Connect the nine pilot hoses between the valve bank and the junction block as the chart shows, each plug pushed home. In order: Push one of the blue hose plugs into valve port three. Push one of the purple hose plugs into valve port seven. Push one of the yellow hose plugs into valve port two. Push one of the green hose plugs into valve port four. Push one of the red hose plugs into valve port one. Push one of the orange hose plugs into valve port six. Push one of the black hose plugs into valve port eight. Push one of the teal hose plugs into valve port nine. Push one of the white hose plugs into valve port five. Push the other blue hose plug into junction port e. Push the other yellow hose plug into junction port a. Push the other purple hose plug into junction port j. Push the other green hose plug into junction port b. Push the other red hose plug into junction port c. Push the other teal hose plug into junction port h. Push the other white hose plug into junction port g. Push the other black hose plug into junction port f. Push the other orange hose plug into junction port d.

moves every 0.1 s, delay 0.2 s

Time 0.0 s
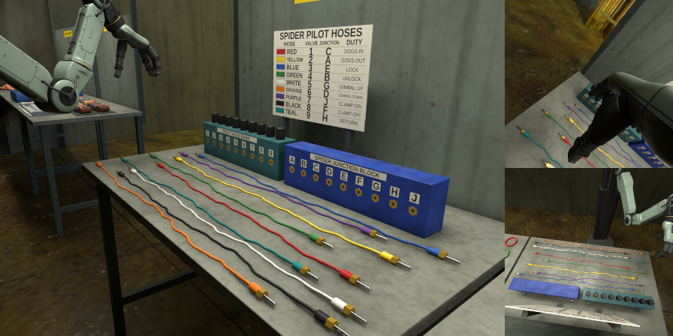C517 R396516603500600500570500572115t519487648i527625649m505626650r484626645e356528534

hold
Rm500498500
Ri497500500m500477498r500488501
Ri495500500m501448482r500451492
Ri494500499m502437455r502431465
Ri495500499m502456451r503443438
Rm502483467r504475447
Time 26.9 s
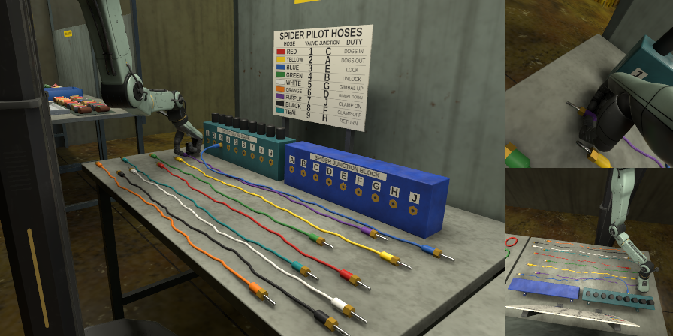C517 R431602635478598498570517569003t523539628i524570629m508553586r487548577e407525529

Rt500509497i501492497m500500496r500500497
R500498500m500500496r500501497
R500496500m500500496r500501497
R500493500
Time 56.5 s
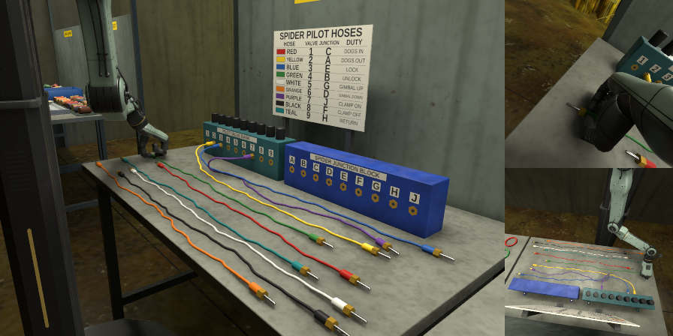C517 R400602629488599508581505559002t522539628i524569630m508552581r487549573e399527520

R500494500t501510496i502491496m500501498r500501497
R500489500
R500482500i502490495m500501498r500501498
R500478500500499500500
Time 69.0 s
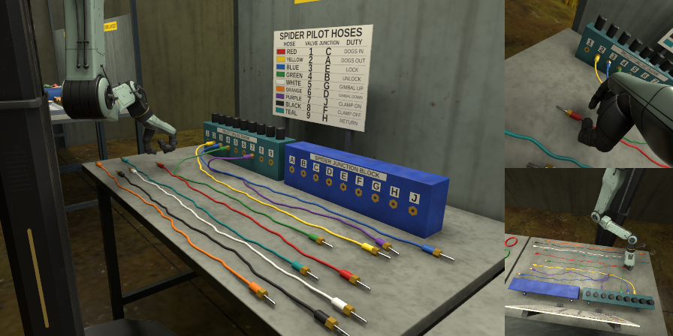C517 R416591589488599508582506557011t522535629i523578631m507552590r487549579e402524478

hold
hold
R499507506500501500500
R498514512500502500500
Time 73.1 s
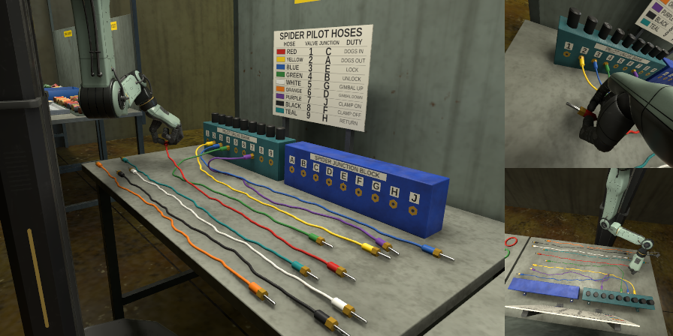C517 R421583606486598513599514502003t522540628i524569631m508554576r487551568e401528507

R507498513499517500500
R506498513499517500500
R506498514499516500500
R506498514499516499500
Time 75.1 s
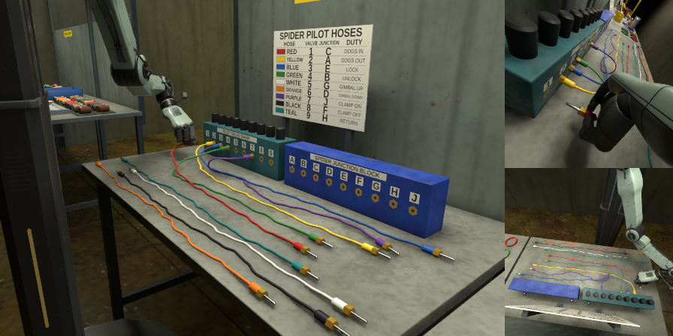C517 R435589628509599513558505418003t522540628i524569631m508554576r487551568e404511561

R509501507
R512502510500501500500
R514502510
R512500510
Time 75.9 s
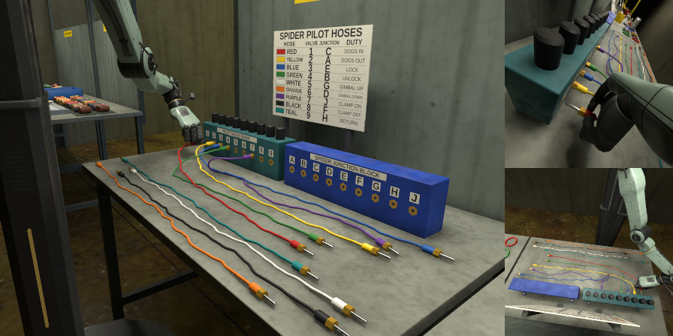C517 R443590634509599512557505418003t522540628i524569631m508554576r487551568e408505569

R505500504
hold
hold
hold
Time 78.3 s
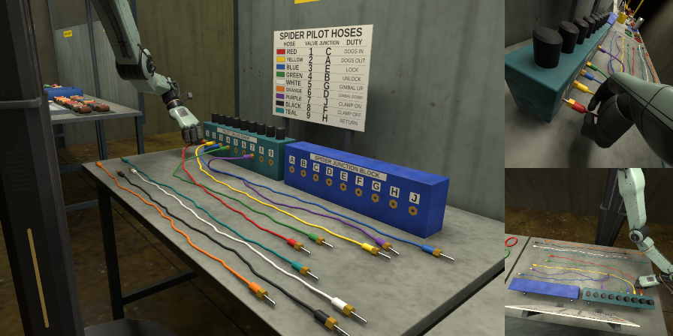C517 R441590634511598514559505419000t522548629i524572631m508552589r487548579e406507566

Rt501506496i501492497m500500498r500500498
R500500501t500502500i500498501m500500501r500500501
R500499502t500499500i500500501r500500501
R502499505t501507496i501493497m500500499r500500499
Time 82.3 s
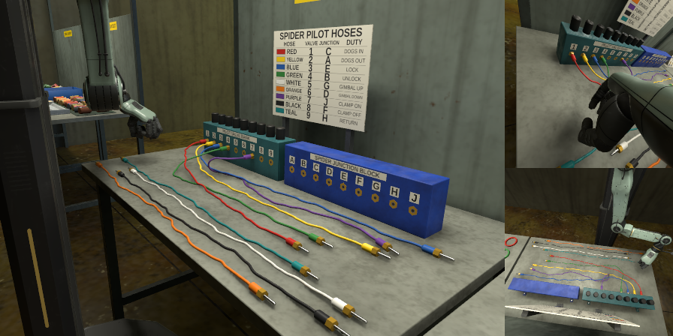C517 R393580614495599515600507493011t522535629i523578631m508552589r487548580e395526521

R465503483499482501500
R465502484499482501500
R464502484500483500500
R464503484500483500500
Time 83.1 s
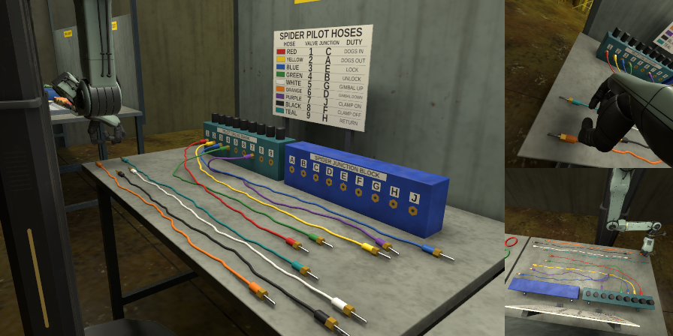C517 R361583600490599511589504545011t522535629i523578631m508552589r487548580e397527510

R494520497499491501500
R499512499
R500504500500499501500
R501500500
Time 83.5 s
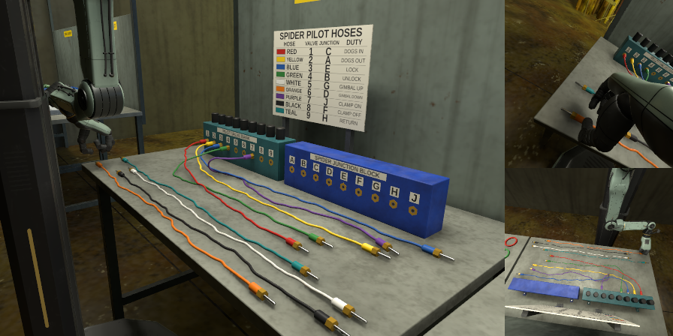C517 R356591596488599508580505560011t522535629i523578631m508552589r487548580e399528508

hold
R500502500
R500509503500501500500
R500515505500502500500
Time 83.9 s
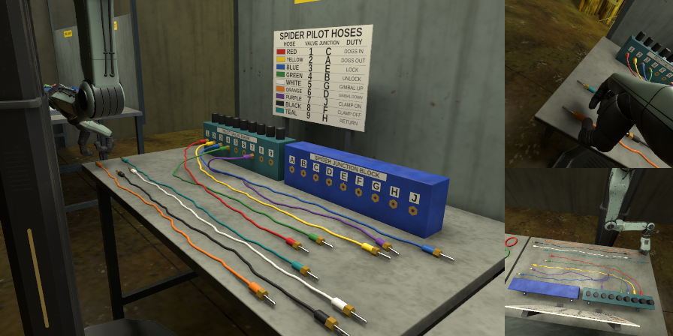C517 R356592596488599508580505560011t522535629i523578631m508552589r487548580e399528507

R499519505
R499520504
R500516502
R501511500t500502500i500497500
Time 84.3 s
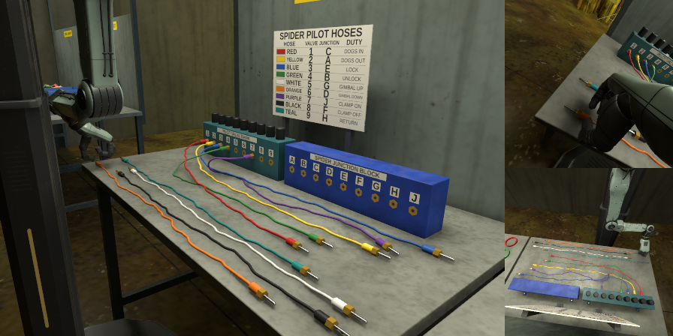C517 R355600598488599508581505558011t522535629i523578631m508552589r487548580e397527510

R501506499500501500500t500504500i501495500
Rt500504500i501495500
Ri501495500
Rt500502500i500495500
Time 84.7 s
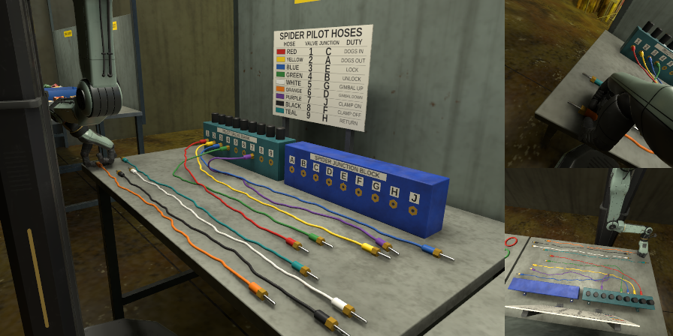C517 R356603598488599508581505558006t522538629i524574631m508552589r487548580e397527510

R500500500500501500500t500499499i500498499
Rt501503497i501495497m500500497r500500497
Rt501508495i501493495m500500496r500500496
Ri501493496m500500496
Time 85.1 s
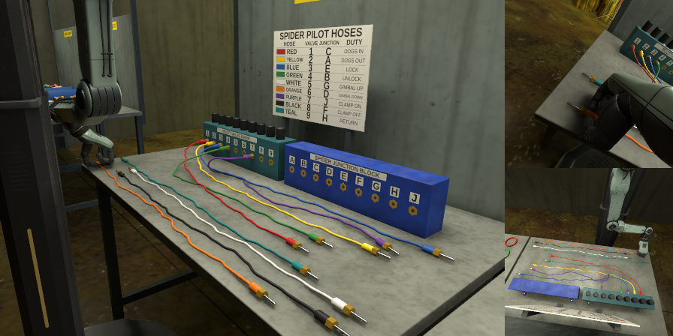C517 R356603598488599508582505557005t522538629i524571631m508552589r487548579e396527510

Rt501508498i501493498m500500496r500500497
R500500500t501508498i501493498m500500496r500500497
Rt501509497i502492497m500500496r500500497
R500499500t501509496i502491496m500500496r500501497
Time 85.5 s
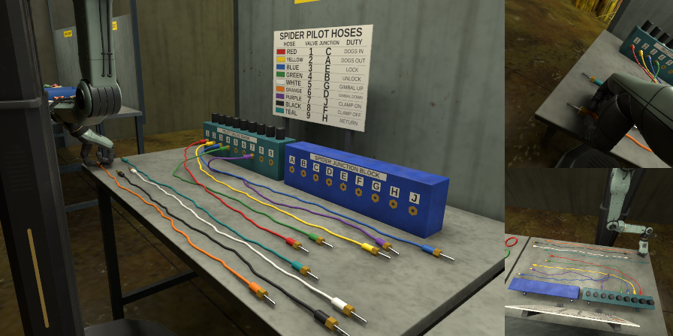C517 R356603599488599508582505557002t522539628i524570630m508552583r487549575e396527510

R500497500m500500496r500501497
R500493500
R500487500m500501497r500501497
R500480500500499500500
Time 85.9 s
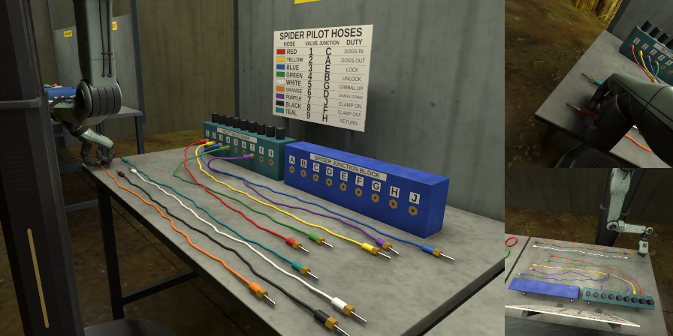C517 R356602599488599508582505557002t523540628i525569630m508553578r487549571e397527510

R500479500
R500488500r500502499
hold
hold
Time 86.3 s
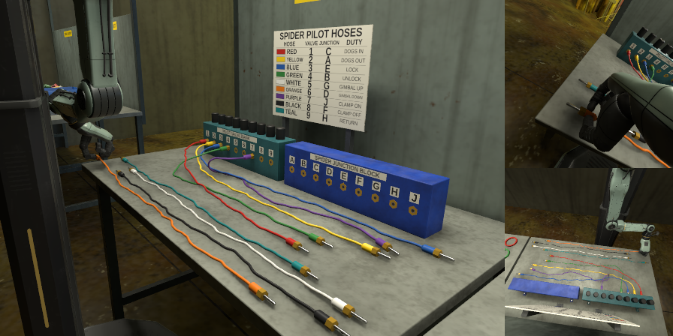C517 R356594598488599508581505558003t523540628i525569630m508554576r487550568e398527509

hold
R502487500500503500500
R507475500500507500500
R520475498500512500500
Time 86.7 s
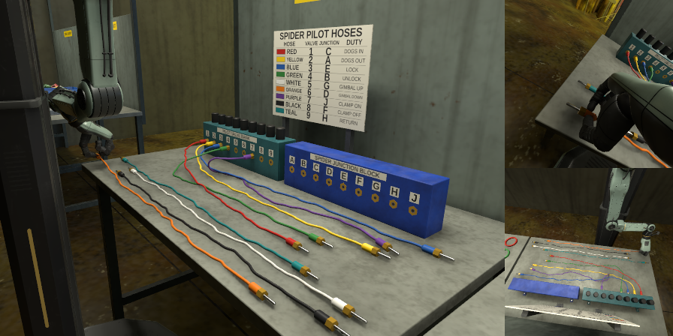C517 R356593598488599508582505557003t523540628i525569630m508554576r487552567e398527509

R535482495500516500500
R544490492500517500500
R548496490500517500500
R549498489500518499500
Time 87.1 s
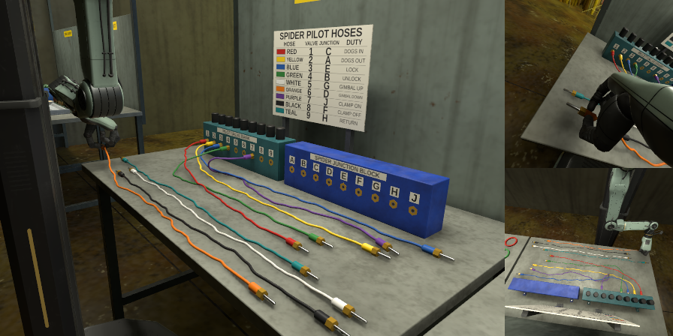C517 R369583597489599511592506538003t523540628i525569630m508554576r487552567e401528506

R549498489500518499500
R549498490500518499500
R549499491500518499500
R548499490499517499500
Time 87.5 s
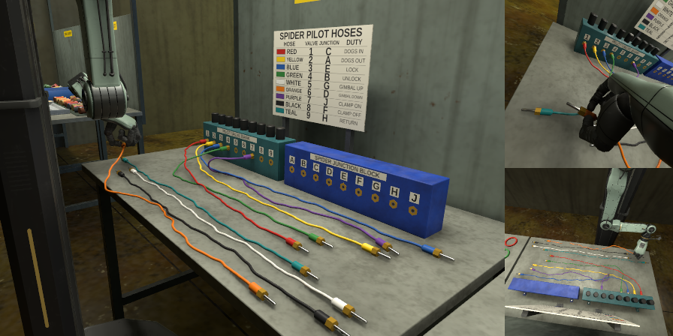C517 R391582592492599514599507512003t523540628i525569630m508554576r487552567e404527499

R548498489500517499500
R548498489500518499500
R548499490500518498500
R547499491500518498500
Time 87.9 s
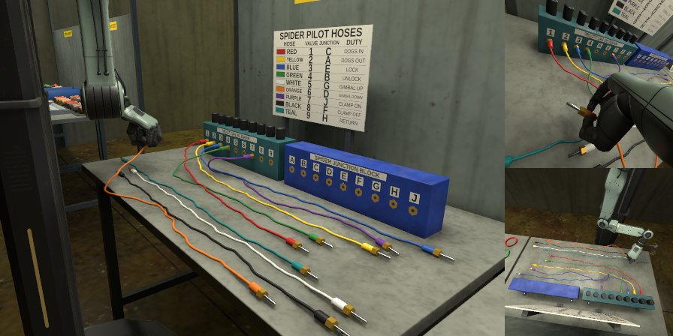C517 R409582588495599515599507489003t523540628i525569630m508554576r487552567e404527495

R548498491500518499500
R548498490500518499500
R548498489499518498500
R548499490499517498500
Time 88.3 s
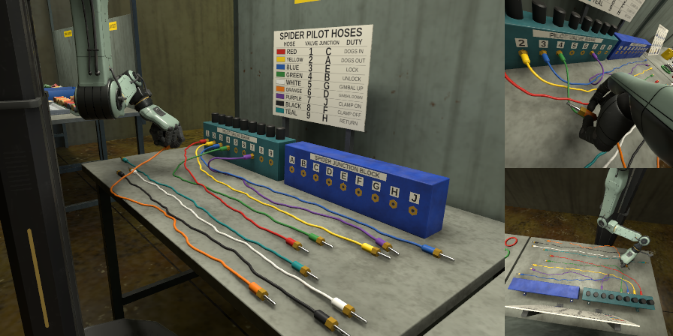C517 R430581583499599516592507463003t523540628i525569630m508554576r487552567e401527496

R548499491500517499500
R548499491500518499500
R548499491499518498500
R546506493499518498500
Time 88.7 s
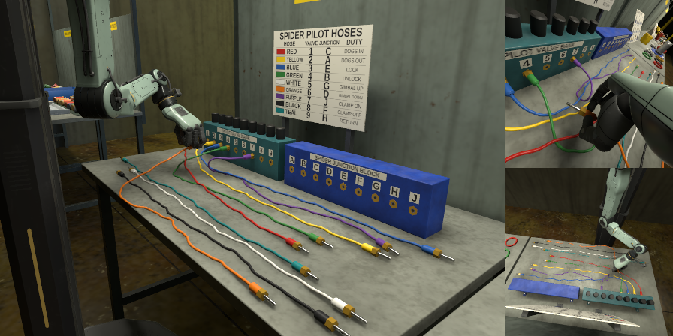C517 R452581578503599515580507440003t523540628i525569630m508554576r487552567e401528503

R541513495499517499500
R530517499499513499500
R517518503500509499500
R507512503500505499500
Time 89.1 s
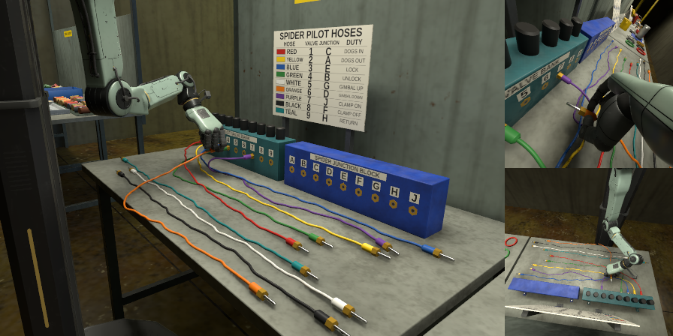C517 R470584575507599513562506421003t523540628i525569630m508554576r487552567e406527514

hold
hold
hold
R504501504
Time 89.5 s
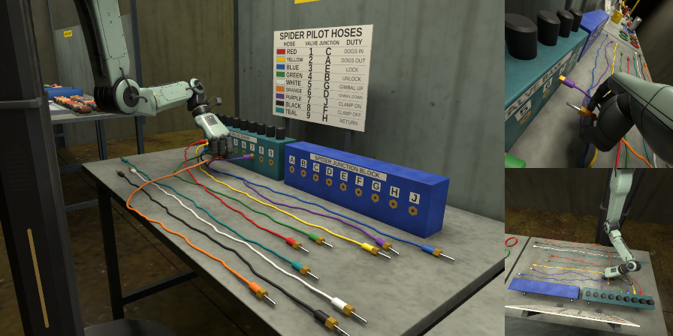C517 R473588576508599512556506418003t523540628i525569630m508554576r487552567e407527516

R509502508
R513502510
R514502511
R512501510
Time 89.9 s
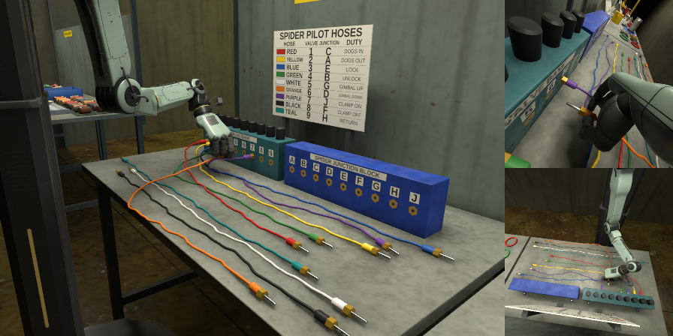C517 R476589578508599512557505418003t523540628i525569630m508554576r487552567e409526520

R510500508
R508499505
R507499505
R506500505
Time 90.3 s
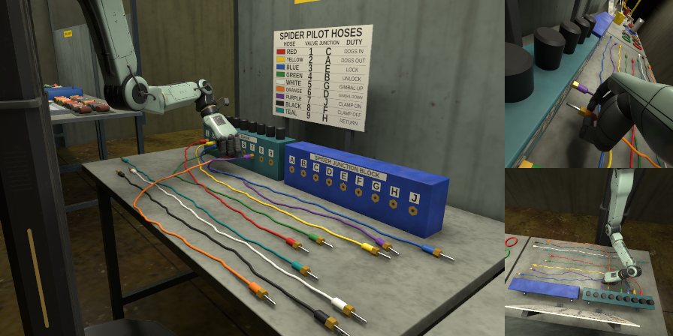C517 R481590582508599512557505418003t523540628i525569630m508554576r487552567e412525524

R505500504
R503500502
hold
R500499500
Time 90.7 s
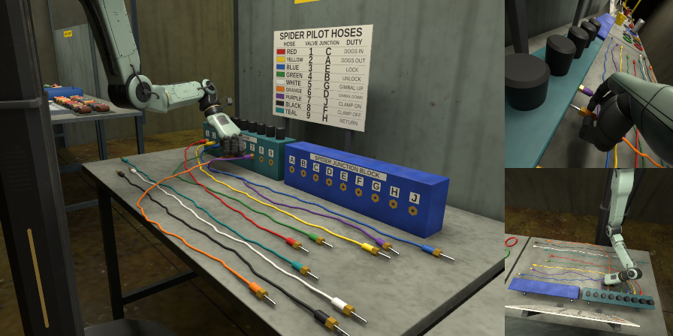C517 R484590584508599512556505418003t523540628i525569630m508554576r487552567e414525526

hold
hold
R503500502t501509497i501491496
R506500505
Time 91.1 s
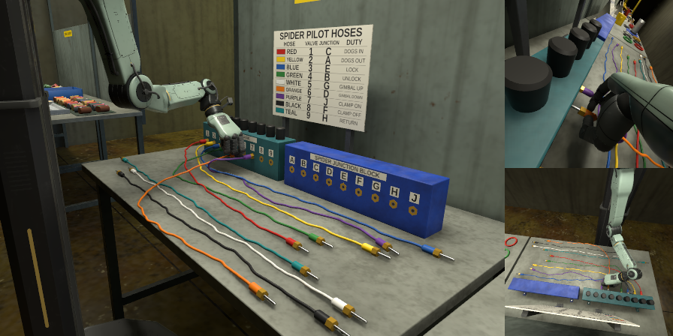C517 R484589584508599512557505418003t523540628i525569630m508554576r487552567e414525526

R507500506t501508497i501492496
R508500506t501506498i501494497
R505500504t501502499i501497499
R501500501t501500500i501500500
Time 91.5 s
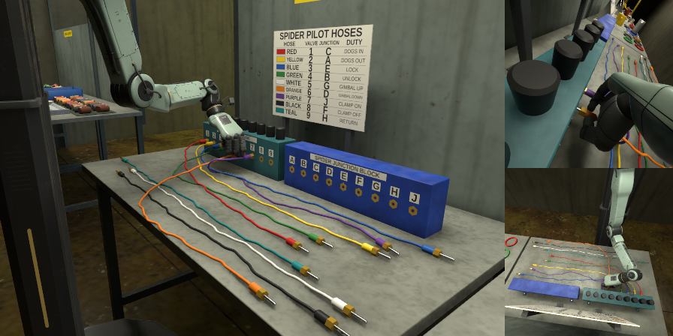C517 R486590585508599512557505418002t522540628i524569631m508554576r487552567e416524529

R500499500500501500500t501499500i500501500
R498499499
R488499491501498499500t500498500i499502500
R477500483502496497500t500502500i500498499m500499513r500496512
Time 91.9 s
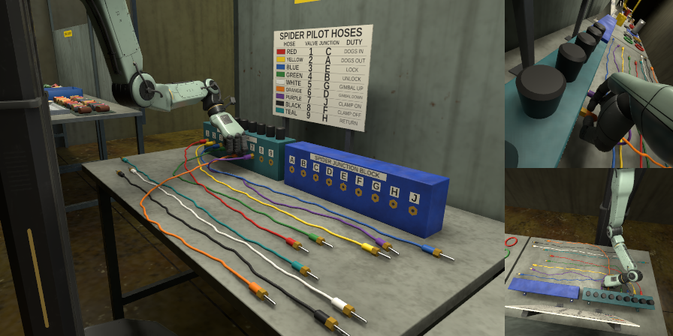C517 R486589586509599512556505417004t522539629i525570631m508554576r487552567e415524529

R482502486t500506500i500499499m500499514
R493503494
Rt500504500
R502502502500500500500t500503500
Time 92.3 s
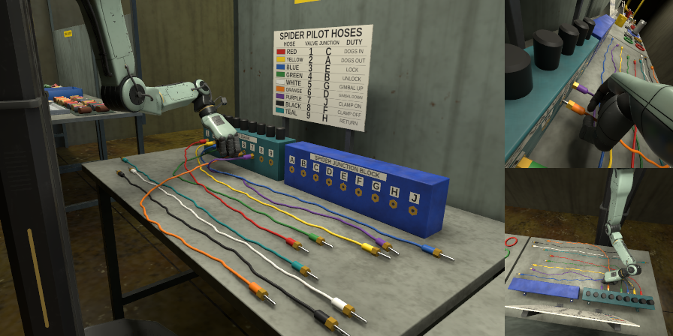C517 R479589581511598514559505419000t522542629i524570631m508552588r487548578e410526520

Rt500503500
R500499501t500503500
Rt501504500
hold
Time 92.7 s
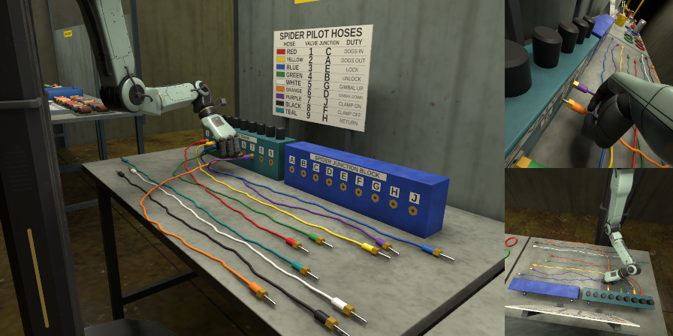C517 R480590581511598514559505419000t522546629i524570630m508552589r487548579e410526521

Rt500504500
Rt500504500
Rt501504500
R500500500t501505499
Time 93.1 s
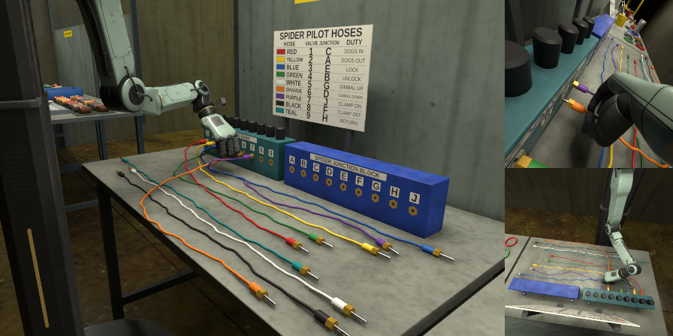C517 R480590582511598514559505419000t521550629i524570630m508552589r487548579e410526521

R501501502t501503498i500497499
R505501504t502510493i502490495m500500497r500501497
R509500507t504516489i504484491m500500496r500500496
R512499509t504519488i504482490m500500496
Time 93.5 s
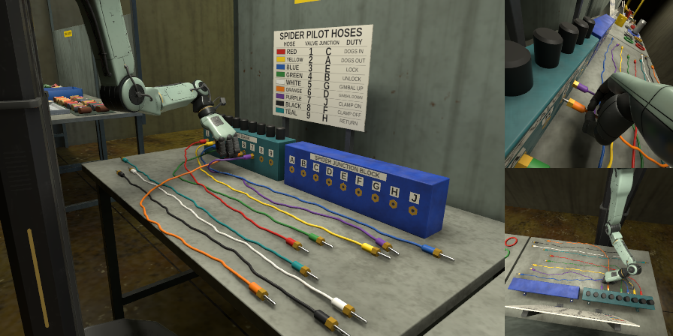C517 R480590582511598514559505419000t521551629i524570630m508552589r487548579e410526522

R515499511m500500496r500500497
R516500513i497485491m500500496r500500497
R515500513i503483490m500500496r500500497
R512499510m500500496r500501497
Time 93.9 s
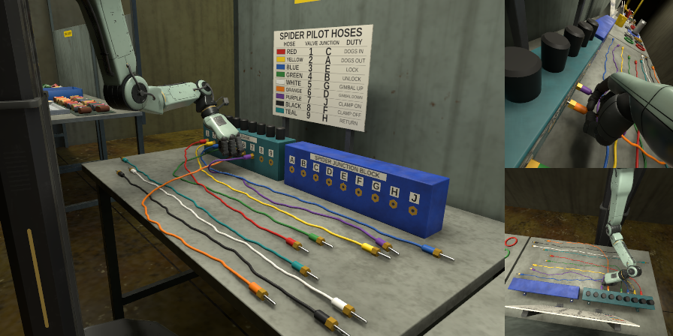C517 R483590584511598514558505419000t518551628i524569630m508553584r487549574e413525525

Rm500500496r500501497
R511500510m500500497r500501497
Rm500501497r500501497
hold
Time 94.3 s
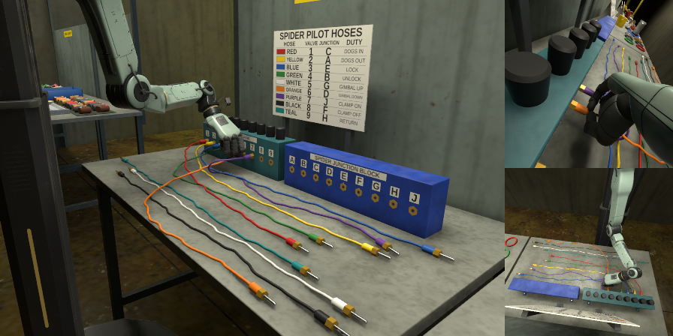C517 R484590584511598514558505419000t519551628i526569630m508553578r487549570e413525526

R505499506t505511492i501488493m500500501r500500501
R500499501t504497498i500499498m500500507r500499506
R499500500t503486500i499508500r500499509
Rt503485501i497510501m500499509r500500508
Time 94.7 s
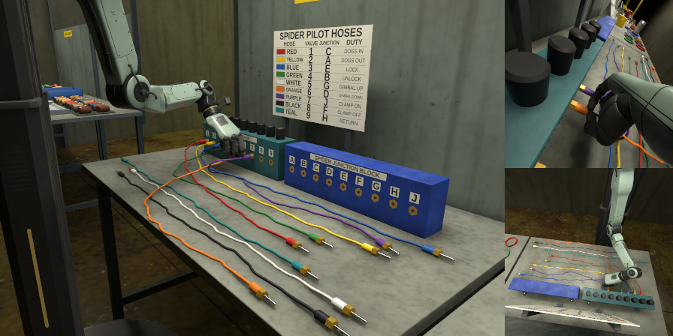C517 R483590584512598514558505419000t519550628i526568630m508553579r487550571e412525524

R499498500t501487502m500500507r500499506
R498496499t500495501m500500505r500499503
R498492499i500500499m500500502
R498488499t500501500i500499500
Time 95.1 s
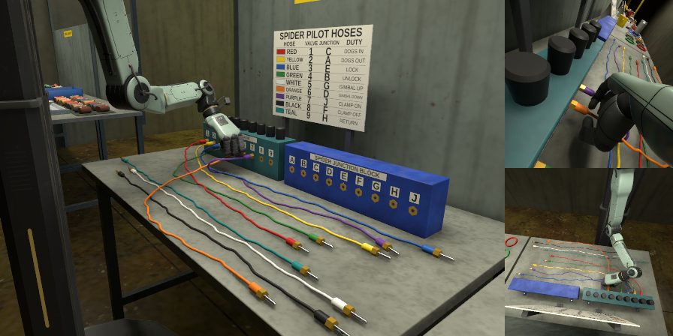C517 R483589584511598514559505419012t522534629i523578631m508553589r487548580e412525524

R494483497500498500500
R488479495500494500500t500499499i500501500
R474481492499490500500t500498500
R460487491499487500500
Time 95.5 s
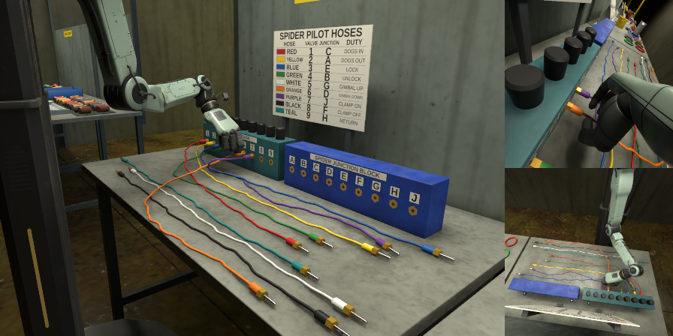C517 R481583583511598515561505421011t522535629i523578631m508552589r487548580e410526521

R453495490499486500500i500501500
R452501490499485500500
R452503491499485500500
R452504491499485500500
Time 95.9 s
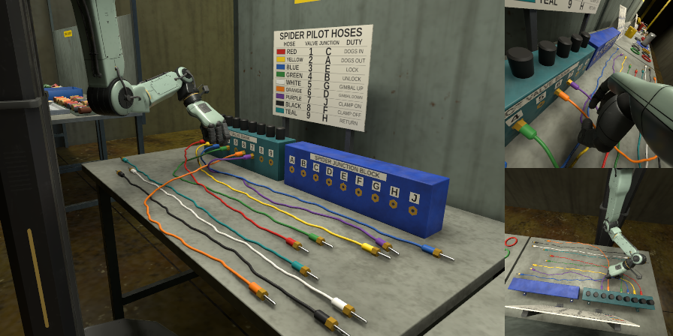C517 R461578579509598515577503436013t522533629i523579630m508552589r487548580e401528506

R452504491499485500500
R452504490499485501500
R452503490499485501500
R453503491499485501500
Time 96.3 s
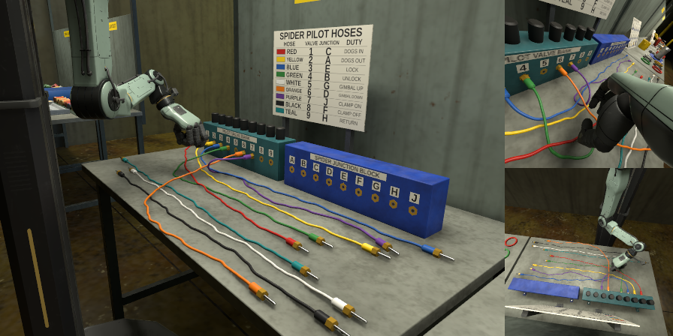C517 R440579576507599515589501455014t522533629i523579630m508552589r487548580e400527491

R455504492500486501500
R457504492500486501500
R458503492499486501500
R459503491499487501500
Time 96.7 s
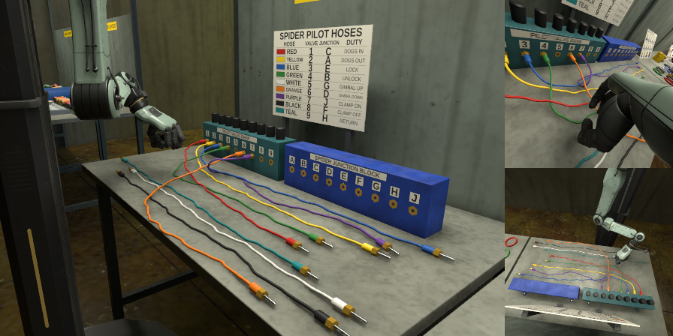C517 R422580573505599516596500472014t522533629i523579630m508552589r487548580e407525483

R459503492499487500500
R459503492499487500500
R459504493499487501500
R459508492499486500500
